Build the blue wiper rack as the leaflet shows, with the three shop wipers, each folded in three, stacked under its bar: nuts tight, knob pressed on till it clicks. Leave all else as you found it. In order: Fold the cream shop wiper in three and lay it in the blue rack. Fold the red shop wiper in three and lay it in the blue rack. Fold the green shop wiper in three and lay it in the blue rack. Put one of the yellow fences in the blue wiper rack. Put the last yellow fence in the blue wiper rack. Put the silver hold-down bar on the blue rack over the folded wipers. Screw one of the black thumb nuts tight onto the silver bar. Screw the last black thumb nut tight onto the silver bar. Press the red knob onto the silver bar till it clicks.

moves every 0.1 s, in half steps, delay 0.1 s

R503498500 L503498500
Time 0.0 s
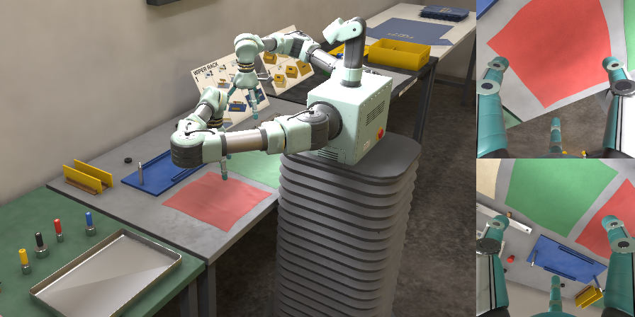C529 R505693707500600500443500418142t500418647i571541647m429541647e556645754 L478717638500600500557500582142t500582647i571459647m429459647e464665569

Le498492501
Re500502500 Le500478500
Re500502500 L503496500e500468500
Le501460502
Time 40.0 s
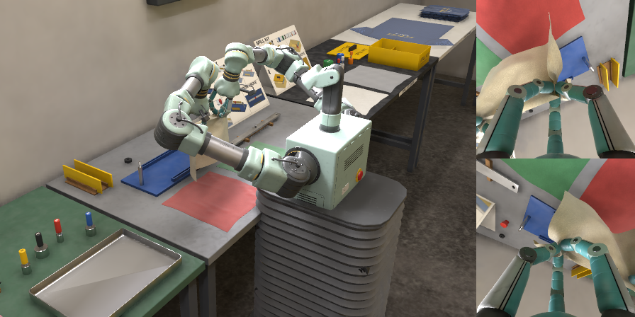C529 R479692695475595517444500417005t500501644i512510644m489511644e543655733 L453692657475595517444500417003t500508644i509494643m492494642e453657582

R430504556501500502500 L427502553
R430504556 L429502552
R430504556 L427502553
R444504546 L443502541
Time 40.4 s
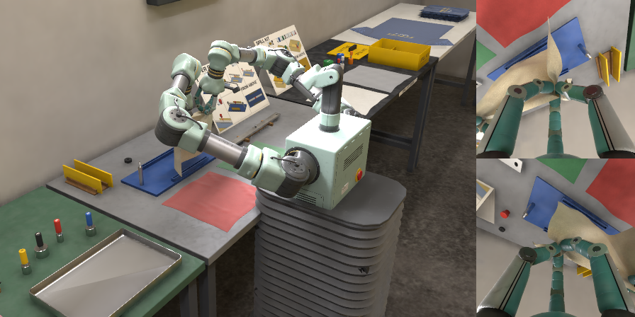C529 R466693705475595516444499417005t500501644i512510644m489511644e539656730 L440693667475595517444500417003t500508644i509494643m492494642e453658590

R471504528 L468502524
hold
R505498506
hold
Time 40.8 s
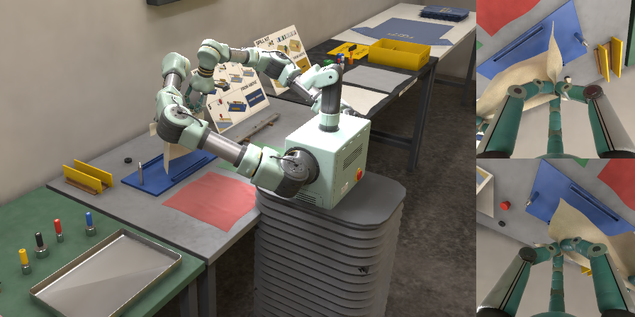C529 R458694710475595516444499417005t500502644i512510644m489511644e535657727 L432694672475595516444500417003t500508644i509494643m492494642e453658595

L501498502501500502500
L501498502
hold
hold
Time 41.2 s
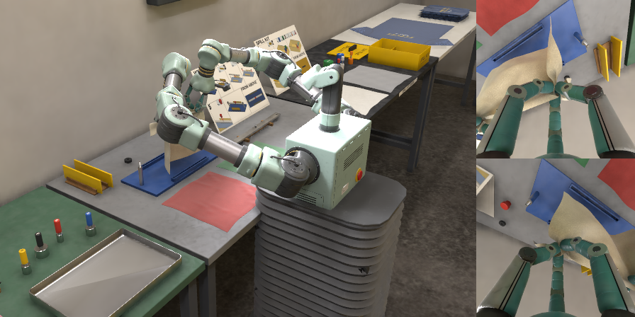C529 R458694710474595517444499417005t500502644i512510644m489511644e535657727 L432694672474595517444500417003t500508644i509494643m492494642e453658595

R494516512 L491514509
R482534520 L482532516
R474550526 L472548523
R473552527 L470550524
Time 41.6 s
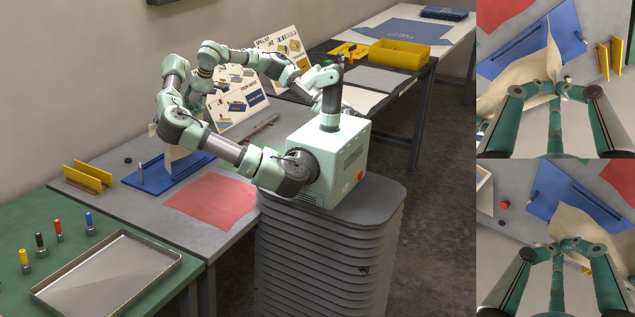C529 R457696711474595517444499417005t500502644i512510644m489511644e534659727 L430696673474595517444500417003t500508644i509494643m492494642e452660596

R473552527 L470550524
R473552527 L472550523
R471554528 L469554522
R468558528 L468556524
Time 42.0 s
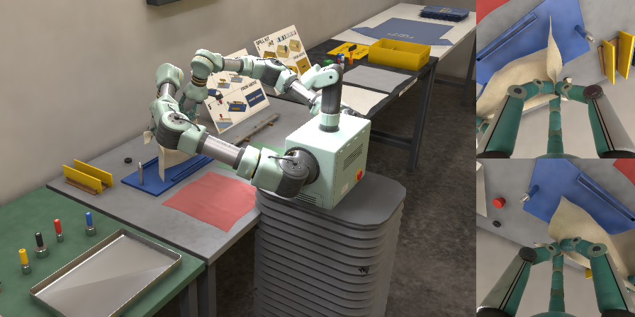C529 R451706715475595517444499417005t500502644i512510644m489511644e531665727 L424706677474595517444500417003t500508644i509494643m492494642e451666599

R467560529 L466556525
R468558531 L467556526
R468558531 L467556526
R470558530 L467556526
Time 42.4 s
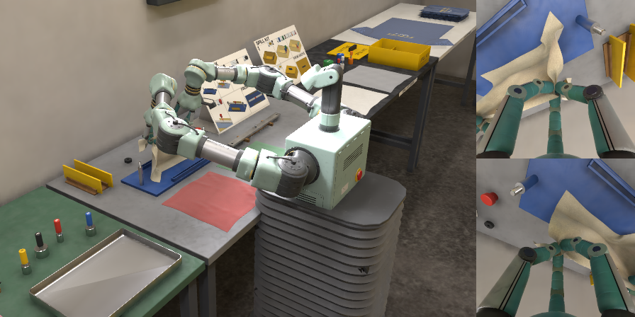C529 R444716720475595516444499417005t500501644i512510644m489511644e527672725 L418716681475595517444500417003t500508644i509494643m492494642e450673604

R474556526 L472554523
R484552522 L480550517
R503540508 L501540502
R524530492 L522530489
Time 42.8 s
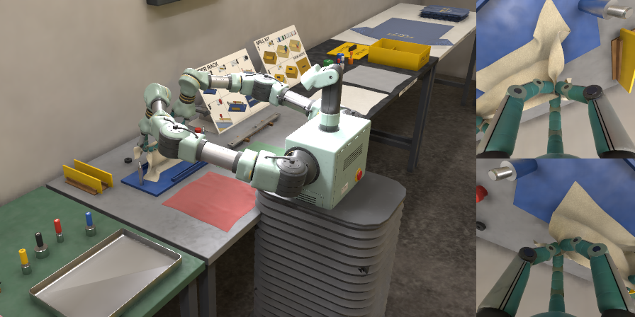C529 R438726724475595516444499417005t500502644i512510644m489511644e523679723 L412726685475595517444500417003t500508644i509494643m492494642e449679609

R543522481 L540520476
R551520475 L548516470
R551520475 L549518469
R547522476 L546520471
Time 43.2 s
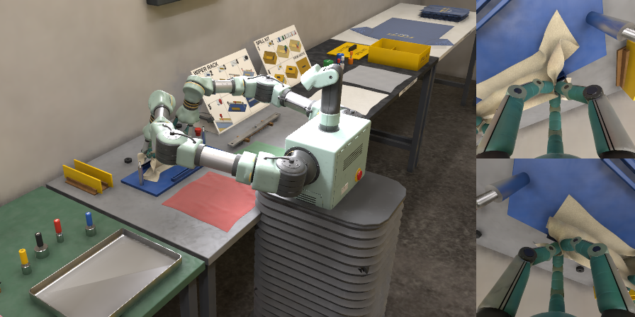C529 R443731720474595517444499417005t500502644i512510644m489511644e527682728 L417731682474595517444499417003t500508644i509494643m492494642e447682603

R544526478 L543526474
R542530479 L540528476
R538534485 L535530480
R534536485 L531532482
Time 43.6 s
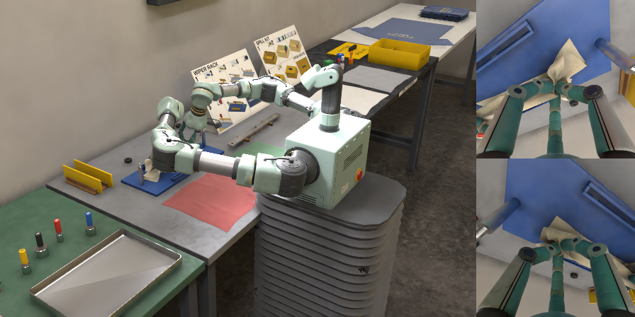C529 R450734716474595517444499417005t500502644i512510644m489511644e530684733 L423735677474595517444499417003t500508644i509494643m492494642e446685597

R529536489 L527534486
R526534491 L523532488
R519524496 L516522491
hold
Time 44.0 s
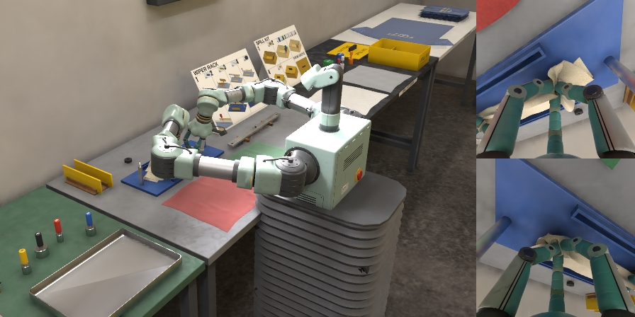C529 R455741712474595517444499417005t500502644i512510644m489511644e532688736 L429741674474595517444499417003t500508644i509494643m492494642e445688593

hold
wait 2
Rt500509492i485488490m515487489 Lt500490494i486509491m512508492
Rt500490500i498496499m502494498 Lt500504500i500501499m499501500
Rt500481502i507501503m492500502 Lt500515503i510496503m489495504
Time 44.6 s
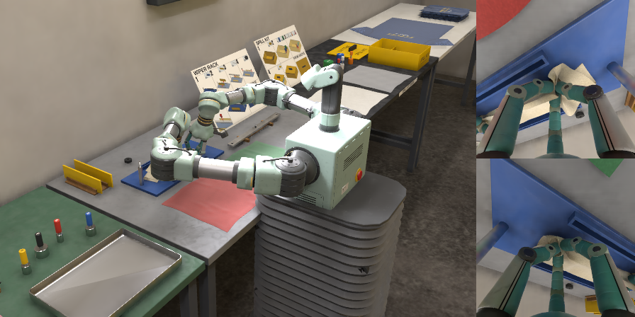C529 R456742712474595517444499417005t500501644i512510644m489511644e533689736 L429743673474595517444500417003t500508644i509493643m492494643e445689593

Rt500480502i509503503m490502503 Lt500516503i512495503m487494504
Rt500480502i510504503m490504503 Lt500514502i512494503m487493504
Rt500490501i505502501m495502501 Lt500505501i506497502m494497502
Rt500496501
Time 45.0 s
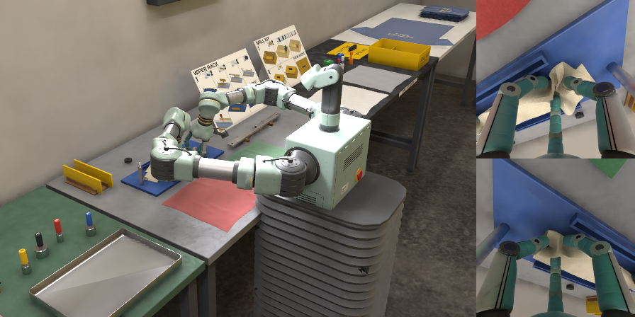C529 R456743712474595517444500417029t500478646i520511647m480511647e533689736 L429743673474595517444500417031t500524646i520489646m480488647e445689593

Ri500501500 Lt500499500m501500500
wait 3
Ri501501500
R503498500 L504498502
R504500502
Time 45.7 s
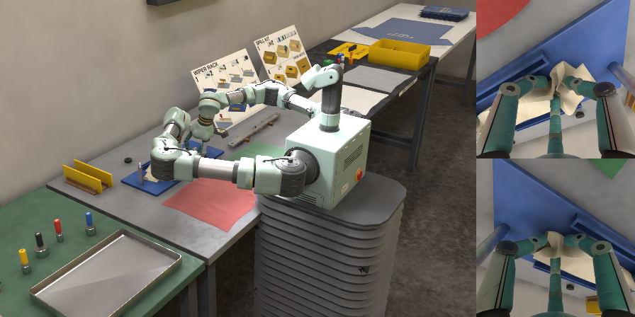C529 R456743712475595517444500417031t500476647i520511646m479511646e533689736 L429743673474595517444500417031t500524647i520488647m480488647e445689593

L504498502
Li501499500
hold
Ri502500501
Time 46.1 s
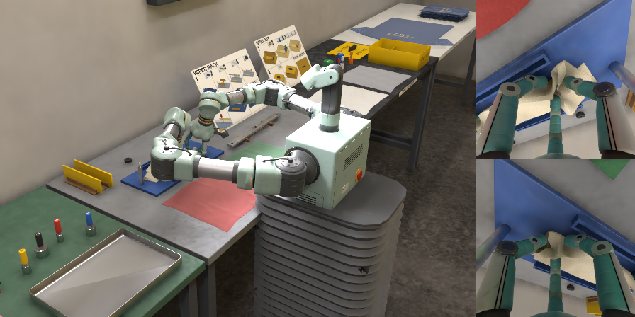C529 R456743713475595517444500417031t500476647i520512646m479511646e533689737 L430743674474595517444500417031t500524647i520488646m480488647e445689593

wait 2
R508476497 L508474497
R513454493 L513452493
R517436490499500498500 L519434489498500497500i501500500
R522434486495500494500i500500499 L525432484494500492500
R530434480493500490500i499500500 L535430477492500489500i500501500
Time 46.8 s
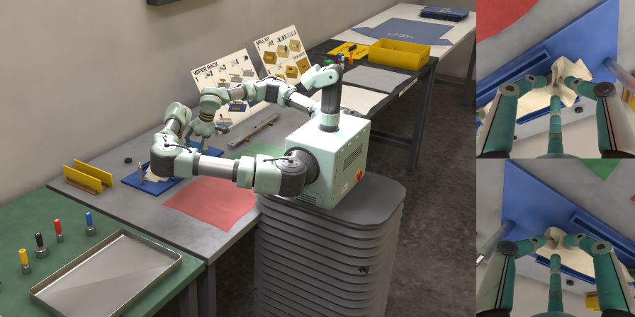C529 R458737712475595517444500417032t500476647i521512647m479511646e534685737 L431737673475595517444500417032t500524647i521488647m480488647e445685593

R542434472492500489500 L545432470492500489500
R552436460492500486500 L554436456492500489500
R560442449492500486500t500496500i503502500m497502500 L559446442493500487500t500504500i503498500m496498500
R559462432492500486500t500488500i511506500m489507500 L557464422492500486500t500513500i511493500m489494500
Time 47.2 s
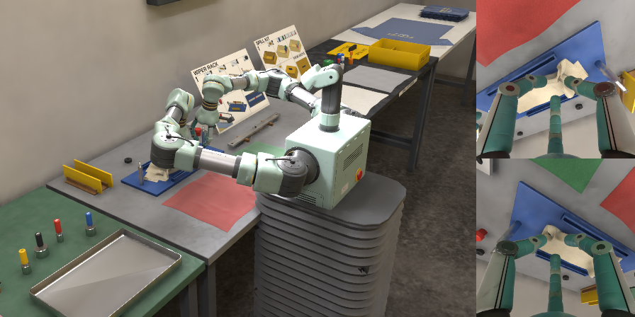C529 R465726707481597512444500417031t500476647i520512647m479511646e535677736 L439725667481597512444500417031t500524647i521488647m480488647e446677590

R556480417492500489500t500480500i518510500m482511500 L548486406491500487500t500520500i518489500m482490500
R552502401491500487500t500482500i517509500m484510500e474512477 L539504390491500487500t500518500i516490500m484491500
R548514393491500487500e463524470 L535516381491500487500
R545522388491500487500m495503500e456534463 L532522378491500487500
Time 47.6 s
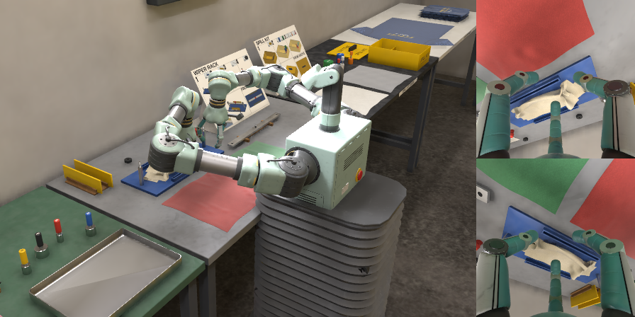C529 R475721692489599507444500417065t500459647i535520647m465520647e534673734 L448721651489599507444500417065t500541647i535480647m465480647e447674578

R544526391492500489500e455532459 L532526380491500487500i502499500
R537534409492500489500e461538464 L529532400492500489500
R529540432492500489500 L522538425492500489500
R517530463 L514530458
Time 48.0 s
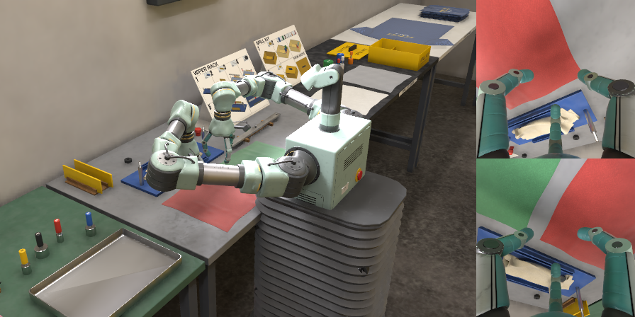C529 R483726673497600502444500417075t500454647i540523647m461523647e526679727 L453726629497600503444500417075t500546647i539477647m461477647e449679559

hold
hold
hold
hold
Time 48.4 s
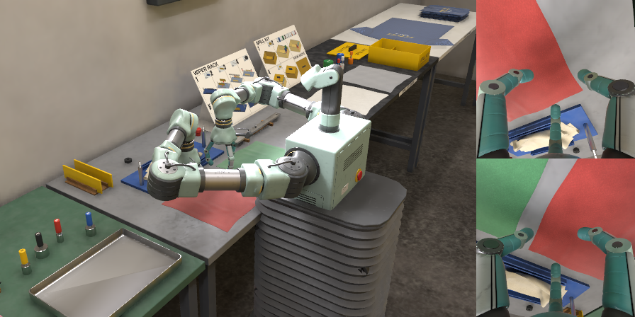C529 R485730668500600500443500417075t500454647i540523647m460523647e524683725 L455730624500600500444500417075t500546647i539477647m461477647e449681555

R502522503 L502522506
R502546506 L503546510
R503562510 L504560512
R503558508 L503556510
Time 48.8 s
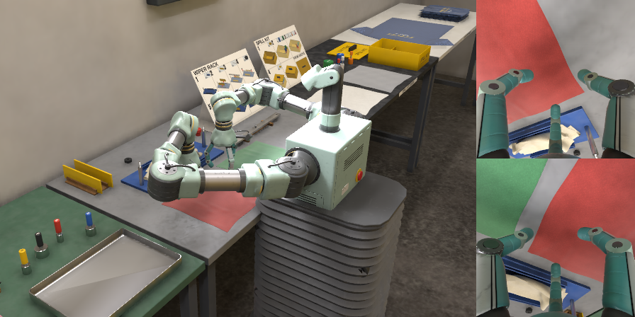C529 R485734668500600500444500417075t500454647i540523647m460523647e524686726 L455734625500600500444500417075t500546647i539477647m461477647e449683555

R504550505 L503548508
R504542502 L504542505
R504534502 L504534502
R504528502 L503528500
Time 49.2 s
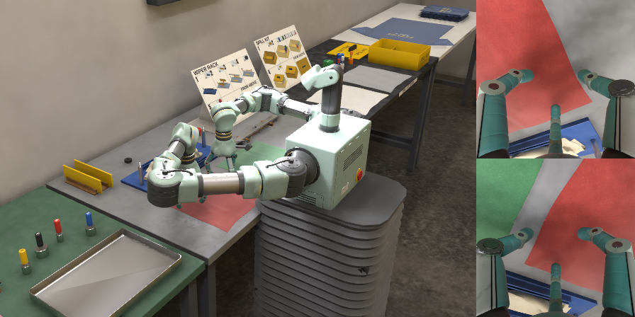C529 R485744669500600500444500417075t500454647i540523647m460523647e524693727 L455744626500600500444500417075t500546647i539477647m461477647e448689557

R503516500 L503518500
L503506500
R503504500i500501500 Lm499500500
R501504502
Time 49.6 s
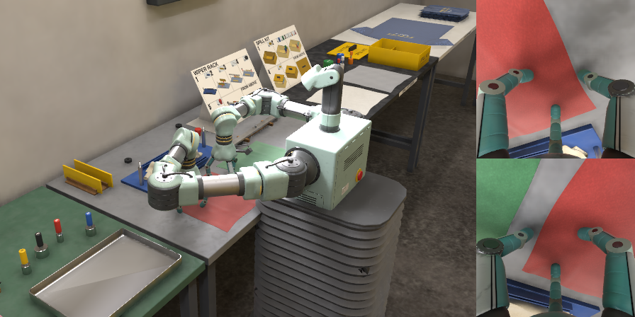C529 R485748669500600500443499417075t500454647i540522647m460523647e524695727 L455748626500600500444500417075t500546647i539477646m461478647e448691556

Lm499499500
Rt500505500i496499500m504498500 Lt500496500i497502500m504502500
Rt500512500i489495500m510494500 L503502500t500488500i490506500m510506500
R502504499t500512499 Lt500488500
R500504497t500513499i500501500m510494500 L504502502t500488500i493504500m511506500
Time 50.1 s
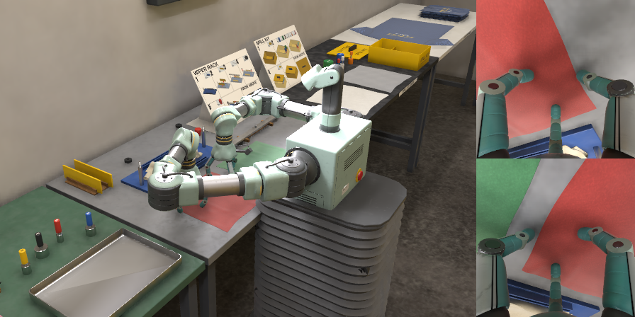C529 R485748669499600499444499417071t500459647i540522646m461522646e524695727 L455748626500600500444500417071t500542647i539478646m461478647e448691556

Rt500513500i501501500m511494500 Lt500488500i502498500m511506500
R500504500t500511500m501500500 L502504503t500488500m500500499
R502504499t500511500m499501500 Lt500488500
R503504498t500512500 L506504501t500487500m498499499
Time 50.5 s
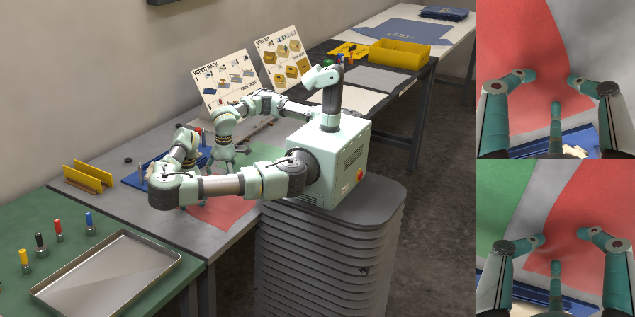C529 R484748669499600499444499417056t500474647i540521647m468519647e524695727 L455748627500600501444500417055t500526647i538480647m468481647e448691557

R500504497t500504498i492497499m509495498 L507502503t500495498i493502499m508505499
R500504497t500511494i479490495m522488493 Lt500486493i480511495m521512494
R500504497t500518489i467483489m533482486 L506504505t500479487i468518488m532518486
R499502498t500518490i467483488m529484486 Lt500480489i468517487m528516486
